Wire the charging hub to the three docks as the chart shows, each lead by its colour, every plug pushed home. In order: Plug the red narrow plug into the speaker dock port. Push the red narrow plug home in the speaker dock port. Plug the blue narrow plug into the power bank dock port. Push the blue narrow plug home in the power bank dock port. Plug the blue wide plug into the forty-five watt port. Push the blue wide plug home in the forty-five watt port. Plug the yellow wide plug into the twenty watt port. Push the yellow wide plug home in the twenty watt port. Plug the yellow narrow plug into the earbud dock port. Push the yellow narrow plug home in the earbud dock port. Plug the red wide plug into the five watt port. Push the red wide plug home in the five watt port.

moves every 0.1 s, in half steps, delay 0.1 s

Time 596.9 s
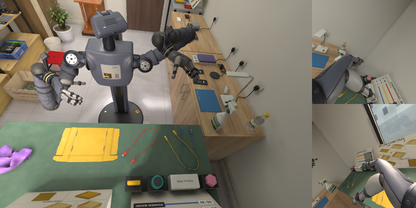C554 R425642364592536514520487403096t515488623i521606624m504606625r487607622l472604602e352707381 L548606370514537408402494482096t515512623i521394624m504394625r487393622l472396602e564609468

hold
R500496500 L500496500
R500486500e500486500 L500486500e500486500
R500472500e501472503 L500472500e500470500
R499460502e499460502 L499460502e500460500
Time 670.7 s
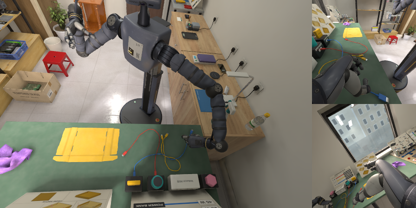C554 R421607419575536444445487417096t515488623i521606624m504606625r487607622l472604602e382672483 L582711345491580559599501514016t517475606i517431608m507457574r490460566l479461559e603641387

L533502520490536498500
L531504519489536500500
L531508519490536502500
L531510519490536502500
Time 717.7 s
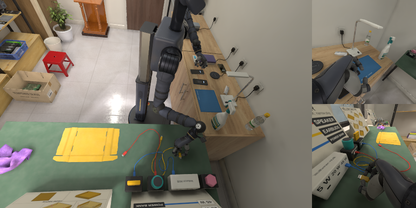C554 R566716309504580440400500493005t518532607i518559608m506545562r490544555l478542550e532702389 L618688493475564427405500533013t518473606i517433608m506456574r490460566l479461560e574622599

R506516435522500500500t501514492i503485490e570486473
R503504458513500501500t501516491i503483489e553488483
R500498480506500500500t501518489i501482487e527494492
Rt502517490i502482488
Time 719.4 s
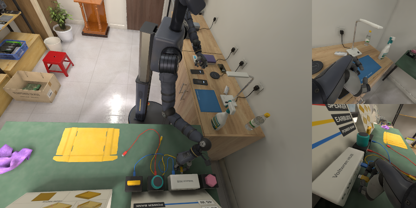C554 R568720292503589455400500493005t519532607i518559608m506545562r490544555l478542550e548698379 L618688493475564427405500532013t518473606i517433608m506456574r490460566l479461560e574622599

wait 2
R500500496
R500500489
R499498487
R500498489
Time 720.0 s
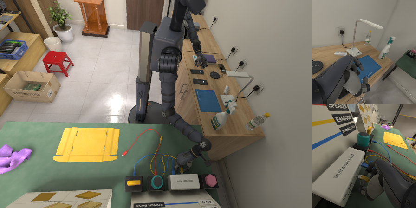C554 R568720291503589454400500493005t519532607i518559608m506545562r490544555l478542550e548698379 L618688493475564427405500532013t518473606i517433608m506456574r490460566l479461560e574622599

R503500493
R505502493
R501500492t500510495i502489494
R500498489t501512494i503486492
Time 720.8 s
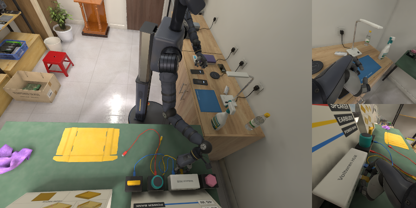C554 R568720288503589455400500494004t517533606i519559608m506545562r490544555l478542550e549697376 L618688493475564427405500533013t518473606i517433608m506456574r490460566l479461560e574622599

R504500484t504519489
R506500485
R506498485t505519489
R504498484
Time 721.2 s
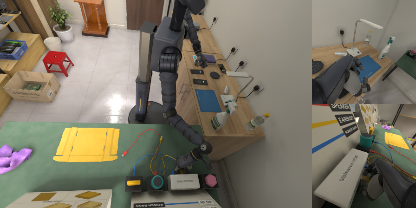C554 R568720287503589455400500494004t516533606i518559608m506545562r490544555l478542550e549696376 L618688493475564427405500533013t518473606i517433608m506456574r490460566l479461560e574622599

hold
hold
hold
hold
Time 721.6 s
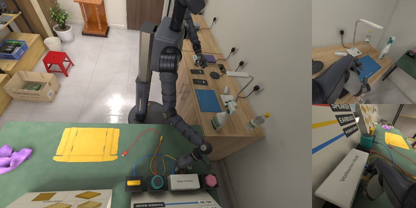C554 R568720287503589455400500494004t516533606i518559609m506545562r490544555l478542550e549696375 L618688493475564427405500533013t518473606i517433608m506456574r490460566l479461560e574622599

R502500494t504515493i503484490
R500500500t501505498i501494497
R500500500t500499500i500501500
R502500501t499497500i499502500
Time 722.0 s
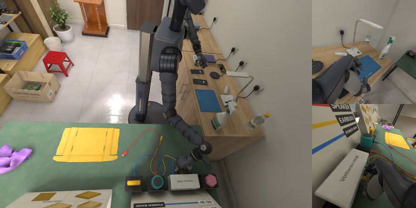C554 R568720287503589454400500494004t516533607i519559609m506545562r490544555l478542550e549697376 L618688493475564427405500532013t518473606i517433608m506456574r490460566l479461560e574622599

R501502507500500504500t500496500i500503500
R501504513501500509500t500495501i500504500
R500506515501500509500t500499500i500503500
R501504513499500508500i499503500m500499502r500499502l500499501
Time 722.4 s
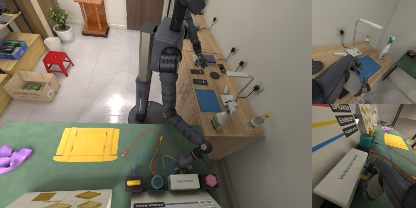C554 R568721288500589455400497493010t516529607i518563609m506545562r490544555l478542550e549697377 L618688493475564427405500532013t518473606i517433608m506456574r490460566l479461560e574622599

Rt501501499i499502499m500499505r500498504l501498502
Rl501498502
Rl500500501
Rl500500501
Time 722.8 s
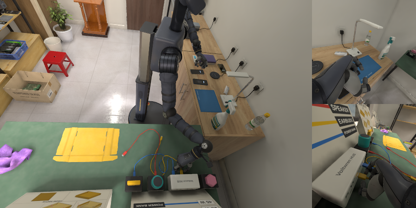C554 R568721290497589454400493494011t516529606i517566608m506544566r490542559l478540552e549697378 L618688493475564427405500532013t518473606i517433608m506456574r490460566l479461560e574622599

R500500500l500500501
Ri500500501
Rt501505500i501495500m500500507r500499507l501499507
hold
Ri501495500
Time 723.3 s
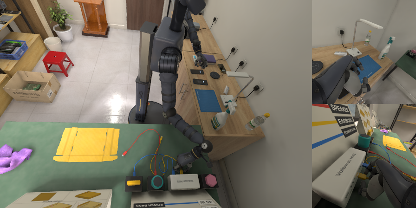C554 R568721290497589454400493494009t517530606i518565608m506544569r490541561l478539555e549697378 L618688493475564427405500533013t518473606i517433608m506456574r490460566l479461560e574622599

Ri499500500m500500502
Rt500500499i500496498
Rt501509495i502488493m500500498r500500497l500500498
Rt502517491i504481489m500500497l501500497
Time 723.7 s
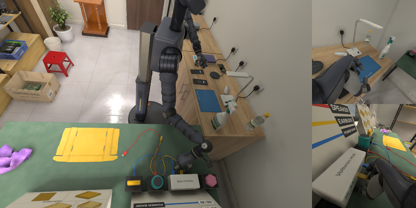C554 R568721290497589454400493494004t517533606i518561608m506544574r490541566l479539560e549697378 L618688493475564427405500533013t518473606i517433607m506456574r490460566l479461560e574622599

Rt502519490i504481489m500500497r500500497
Rm500500497r500500497l501501497
Ri504481488m500500497
Rt502519489m500500497r500500497l500500498
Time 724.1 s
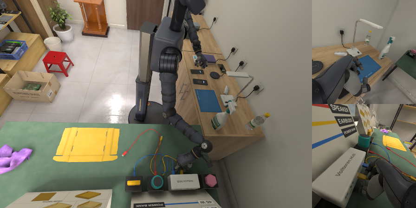C554 R568721290497589454400493494003t518534606i518560608m506544570r490541562l479540556e549697378 L618688493475564427405500533013t518473606i517433608m506456574r490460566l479461560e574622599

Rm500500497r500501497l500500498
R501498498
R502498496m500500497r500501497l500501498
R503498493
R506496492
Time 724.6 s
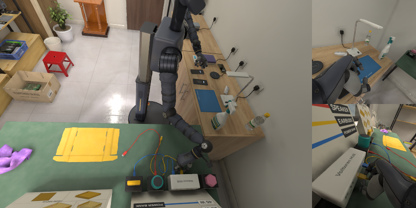C554 R568721290497589454400493494003t517534606i518560608m506544566r490541558l479540553e549697378 L618688493475564427405500533013t518473606i517433608m506456574r490460566l479461560e574622599

R504496491t503518489m500501498r500501498l500501499
R500498489
R500498489
R505500489
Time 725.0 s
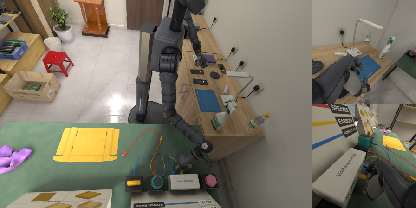C554 R568721290497589454400493494003t516535606i518560608m506545563r490542556l478541552e549697377 L618688493475564427405500533013t518473606i517433608m506456574r490460566l479461560e574622599

R505500487
R502500486
R500498485
R504496484
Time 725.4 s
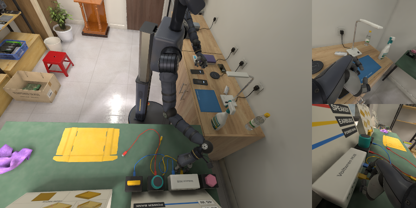C554 R568721289497589454400493494003t516535606i518560608m506545563r490542556l478541551e549697377 L618688493475564427405500533013t518473606i517433608m506456574r490460566l479461560e574622599

hold
hold
hold
hold
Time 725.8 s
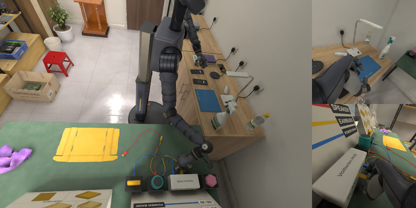C554 R568721289497589455400493494003t516535606i518560608m506545563r490542556l478541551e550697377 L618688493475564427405500533013t518473606i517433608m506456574r490460566l479461560e574622599

R501498492t502509495i502489494
R500500500t500499500i500499500
Rt500499500i500501500
R500500500t500497500i500503500
R500496500t500496502i500503500
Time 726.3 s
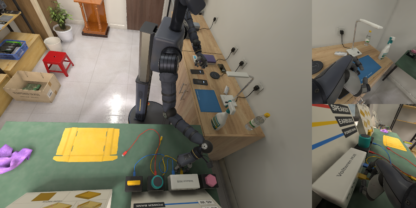C554 R568721289497589454400493494005t516534606i518561609m506545563r490542556l478541551e549697377 L618688493475564427405500533013t518473606i517433608m506456574r490460566l479461560e574622599

R501490503496498498500t500494501i499505499m500499503r500499502l500500502
R500478506491498496500t500496500m500500506r500497503l500499504
R498470514484500496500t501498499m500500506r500498506l500499503
R496468535479500493500m500500506r500499504l501498504
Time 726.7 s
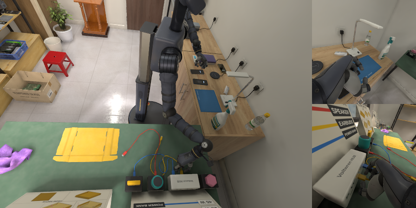C554 R568719290499587451400494493013t516528607i517566608m506544566r490541558l478541553e548698379 L618688493475564427405500532013t518473606i517433608m506456574r490460566l479461560e574622599

R496470550476500490500m500499505r500500503l501499504
R497478544480500491500i500499500m500499504r500500502l501499503
R497488529486500496500r500500502
R496496514r500500502l500500501
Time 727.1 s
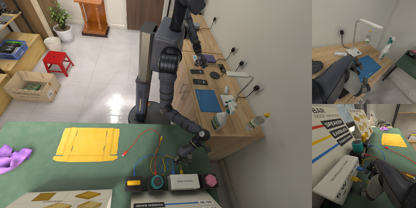C554 R568712298504578438400500493013t517527606i517567608m506543573r490540563l479539558e543702388 L618688493475564427405500533013t518473606i517433608m506456574r490460566l479461560e574622599

Rr500500502l500500501
Rr500500502
hold
Rt500498500i500502500
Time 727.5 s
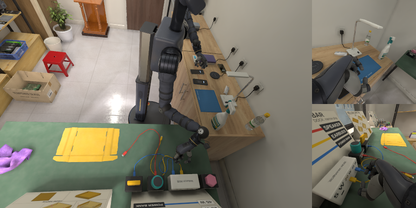C554 R567711299504577436400499493013t517527606i517566608m506543574r490540565l478539559e542702390 L618688493475564427405500533013t518473606i517433608m506456574r490460566l479461560e574622599

R500494500
R500488500500498500500
R498482504498490499500
R493480506496482498500
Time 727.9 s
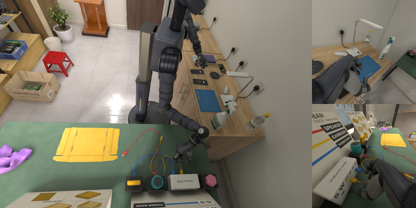C554 R567710300504577436400499493015t517526606i517568608m506543574r490540566l479539559e542702390 L618688493475564427405500533013t518473606i517433608m506456574r490460566l479461560e574622599

R486486512494474500500
R482490516490466498500
R481494518491462496500e396498521
R480496517493462497500e372484500
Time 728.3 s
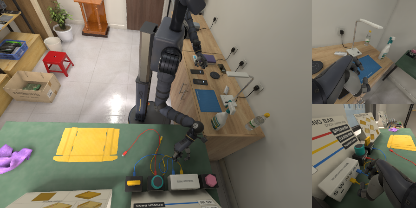C554 R565707302517573434403500474015t517525606i517568608m506543574r490540566l479539559e532704395 L618688493475564427405500533013t518473606i517433608m506456574r490460566l479461560e574622599

R480500516493462497500e365470491
R481502518493464495500e369458491
R481500518495462496500e384454503
R481500518495462496500e401454519
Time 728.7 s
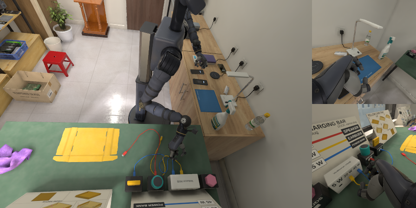C554 R562706306537569438415500448015t517525606i517568608m506543574r490540566l479539559e503698394 L618688493475564427405500533013t518473606i517433608m506456574r490460566l479461560e574622599

R481500518495462496500e409452525
R481500518495462496500e414444525
R481502518497462497500e418438520
R480502517497462497500e422432515
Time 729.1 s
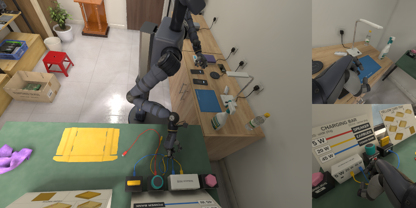C554 R559706310556566449433500426015t517525606i517568608m506543574r490540566l479539559e483687398 L618688493475564427405500533013t518473606i517433608m506456574r490460566l479461560e574622599

R480502517499462497500e431432514
R481500518499462497500e440430509
R481502518499462497500e446430504
R481502518500462500500e454434500
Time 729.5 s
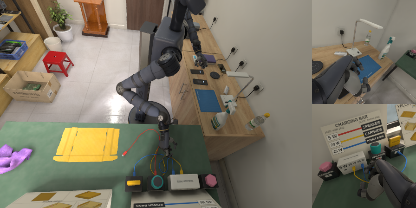C554 R555707315569564467457500410015t517525606i517568608m506543574r490540566l479539559e468672401 L618688493475564427405500533013t518473606i517433608m506456574r490460566l479461560e574622599

R480502516500462500500e461434495
R482502516500462500500e471442492
R486502514501468503500e484468502
R486502512501474503500e493488512
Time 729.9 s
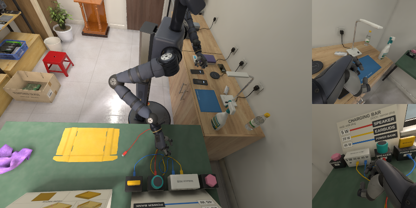C554 R551707320576564488485500401015t517525606i517568608m506543574r490540566l479539559e459658400 L618688493475564427405500533013t518473606i517433608m506456574r490460566l479461560e574622599

R487502510499476502500e497496512
R489502511499476502500e500500511
R489502511500476504500e500502506
R489502511500474504500e499500502
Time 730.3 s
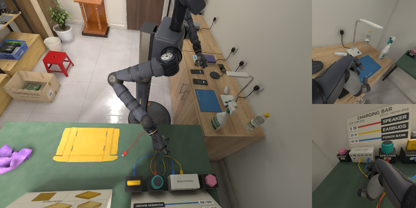C554 R549708323576565503504500400015t517525606i517568608m506543574r490540566l479539559e458657403 L618688493475564427405500533013t518473606i517433608m506456574r490460566l479461560e574622599

R488502514500470504500e500500500
R487502516498464506500e508516506
R486502518497462507500e518536510
R486502518497462507500e521542507
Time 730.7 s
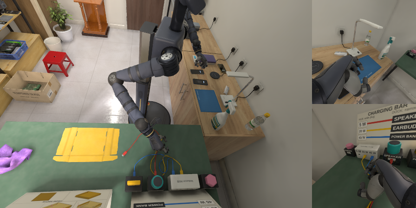C554 R546708326570568519526500403015t517525606i517568608m506543574r490540566l479539559e459658403 L618688493475564427405500533013t518473606i517433608m506456574r490460566l479461560e574622599

R484502517496462509500e517530496
R484504517496462509500e515524489
R485504515494464508500e510514482
R485504515494464510500e509510480
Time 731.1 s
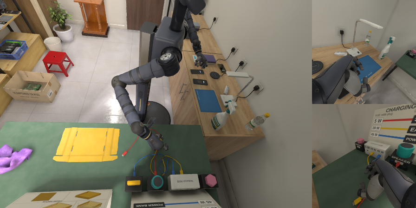C554 R542709331558573535552500415015t517525606i517568608m506543574r490540566l479539559e463665403 L618688493475564427405500532013t518473606i517433608m506456574r490460566l479461560e574622599

R485506515494464510500e514520482
R487508516492464510500e523530486
R488510514490464509500e527534487
R488512514490464509500e520524483
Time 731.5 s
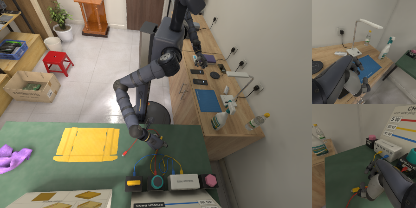C554 R538711335542579544573499432015t517525606i517568608m506543574r490540566l479539559e466670400 L618688493475564427405500532013t518473606i517433608m506456574r490460566l479461560e574622599

R489516511490464509500e508508475
R492518508488464508500
R498520504489466506500
R500520500490468504500
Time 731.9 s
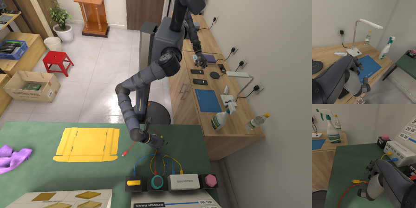C554 R535715337522586546590499457015t517525606i517568608m506543574r490540566l479539559e469672394 L618688493475564427405500533013t518473606i517433608m506456574r490460566l479461560e574622599

R502516501492474503500
R502512501494482504500
R500506500
R500500500498498499500
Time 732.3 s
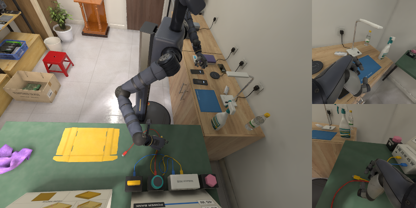C554 R534718337512589544596500474015t517525606i517568608m506543574r490540566l479539559e470672390 L618688493475564427405500533013t518473606i517433608m506456574r490460566l479461560e574622599

hold
R500500500
hold
R507506509
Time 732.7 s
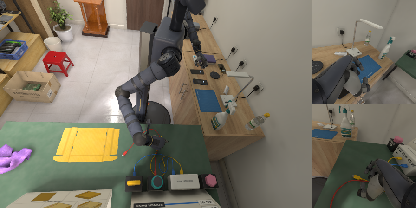C554 R534718337513589544597499474015t517525606i517568608m506543574r490540566l479539559e470672390 L618688493475564427405500532013t518473606i517433607m506456574r490460566l479461560e574622599

R516514520500498500500
R521528526500494500500
R523540529500492500500
R513540521
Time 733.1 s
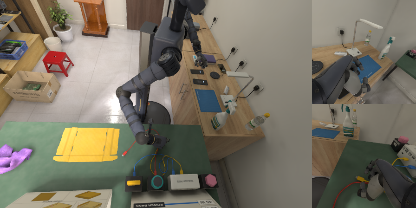C554 R538723342511589544597499477015t517525606i517568608m506543574r490540566l479539559e471674392 L618688493475564427405500532013t518473606i517433607m506456574r490460566l479461560e574622599

R506530507500498500500
R510516498500506500500
R518504493500516500500
R524500490500522500500
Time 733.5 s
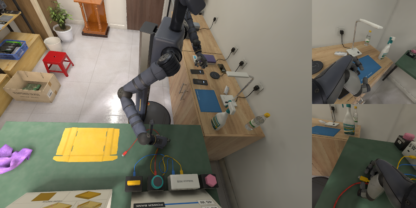C554 R540728343512589544597500475015t517525606i517568608m506543574r490540566l479539559e473676393 L618688493475564427405500533013t518473606i517433608m506456574r490460566l479461560e574622599

R524500490500522500500
R524500490500522500500
R524498490500522500500
R508496492498516499500
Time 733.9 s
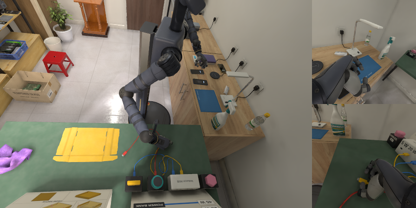C554 R546728341519589542591500459016t517525606i517568608m506543574r490540566l479539559e474679396 L618688493475564427405500532013t518473606i517433607m506456574r490460566l479461560e574622599

R487494495
R484494497
hold
R498500499
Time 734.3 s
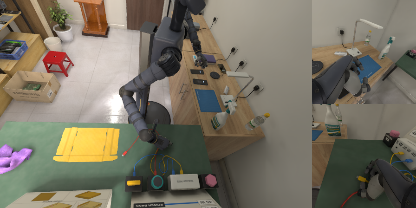C554 R545727340521589540589499454016t517525606i517568608m506543574r490540566l479539559e474679398 L618688493475564427405500533013t518473606i517433608m506456574r490460566l479461560e574622599

hold
Rt500502500i500498500
R499504502500502500500i500498499
R498512504t500501500i500498500
R498514504500504500500t500502499i500497499
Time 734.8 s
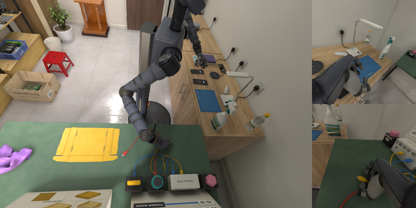C554 R545727340522589540589499454014t517527606i517567607m506543574r490540566l479539559e474679398 L618688493475564427405500533013t518473606i517433607m506456574r490460566l479461560e574622599

R499514502t500501500i500499500
Rt500502500i500498500
R500506500t500500502i500501501
hold
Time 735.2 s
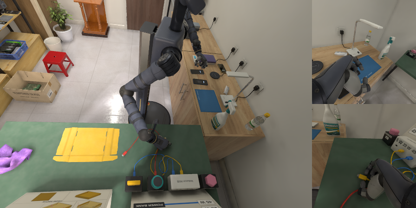C554 R544729340522589540588499452011t518528606i518565607m506543574r490540566l479539559e474680399 L618688493475564427405500533013t518473606i517433608m506456574r490460566l479461560e574622599

hold
Rt499504501i500496501
Ri500495500
hold
R500508500t500503500i501495500
Ri500495500
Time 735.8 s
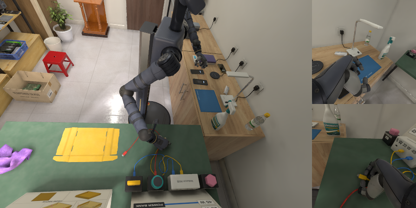C554 R544729340522589540588499452007t518531606i518561608m506543574r490540566l479539559e474680399 L618688493475564427405500533013t518473606i517433608m506456574r490460566l479461560e574622599

Rt499503500i500495500
Rt499501500i500499500
Rt500509496i502491496m500500498r500501498l500500499
Rt501517491i503485490m500500497r500500497l501500497
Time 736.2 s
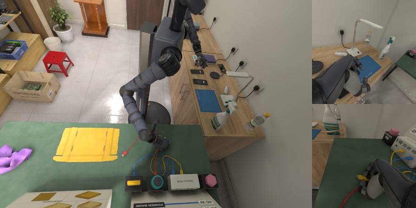C554 R544729340522589539588499452003t519533606i518557608m506543574r490540566l479539559e474680399 L618688493475564427405500533013t518473606i517433608m506456574r490460566l479461560e574622599

Rt502520489i504481488m500500497r500500497
Rm500500497r500500497l501501497
Rt501520488m500500497r500500497
Rt501521488i504481487m500500497r500500497l500500498
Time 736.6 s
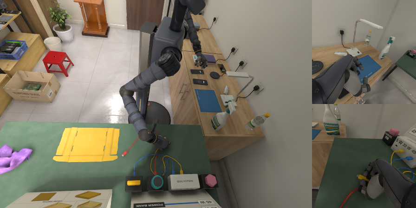C554 R544729340522589539588499452002t519533606i519557608m507543570r490540562l479540556e474680399 L618688493475564427405500533013t518473606i517433608m506456574r490460566l479461560e574622599

Rm500500497r500500497l500500498
hold
R502506501t501521487i504480487m500500497r500501498l500501498
R504502502
R509496504
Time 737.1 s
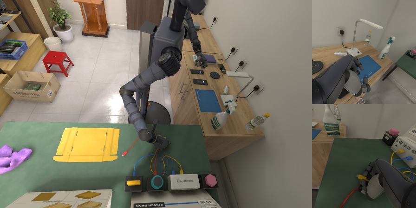C554 R544729340522589539588499452002t519534607i519557608m507543565r490540558l479540553e474680400 L618688493475564427405500533013t518473606i517433608m506456574r490460566l479461560e574622599

R517486507i504480486m500501498r499501499l500501499
R520474509502504501500t501519489i503482488r499501498
R525468508505512498500t501514492i503486491m500501498l500501498
R529466508507520494500t500511495i501489494m500501499r500501498
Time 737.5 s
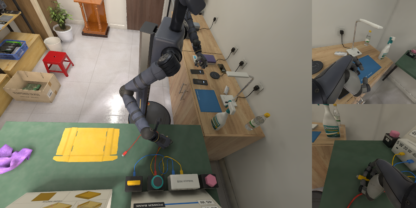C554 R548725342523589540587500450002t518534607i519557609m507544563r490542556l478541552e474679400 L618688493475564427405500533013t518473606i517433608m506456574r490460566l479461560e574622599

R528470505509528493500r500502499
R526476500512532492500
R526482494511534489500
R529486488509534489500
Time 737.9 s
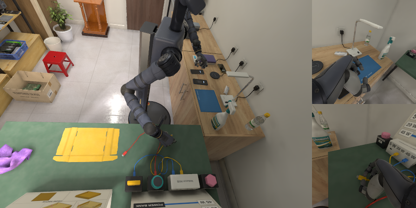C554 R555719342537584540574500433003t518534607i518557609m507545562r490543555l478542550e475681404 L618688493475564427405500532013t518473606i517433608m506456574r490460566l479461560e574622599

R528488486509534489500
R527490481509534489500
R526494479506534490500
R526494479506534490500e517512516
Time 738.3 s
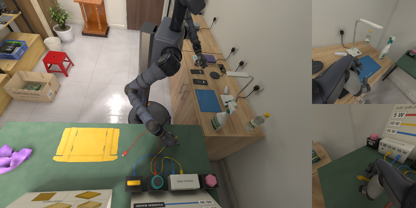C554 R562716338553577534554500416003t517534607i518557609m507545562r490543555l478542550e480686409 L618688493475564427405500532013t518473606i517433608m506456574r490460566l479461560e574622599

R526496479506536490500e502500510
R525498476504536491500e498498506
R525498476502534490500t502513493i503487492l500500501e504504506
R525498476502534490500t502511494i503488493e516512509
